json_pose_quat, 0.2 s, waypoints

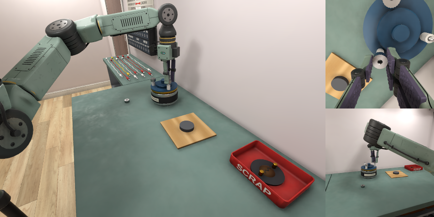R 794 -6 138, 0 0 -100, 95 30 0, 23. Base. Camera 319 -465 403, 58 61 -54, 71 -70 -4
{"arm": {"position": [0.794, -0.006, 0.138], "rotation": [0.001, 0.591, 0.807, 0.001], "gripper": 0.023}, "base": [0.000, 0.000, 0.000]}

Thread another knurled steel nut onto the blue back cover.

{"arm": {"position": [0.794, -0.006, 0.136], "gripper": 0.018}}
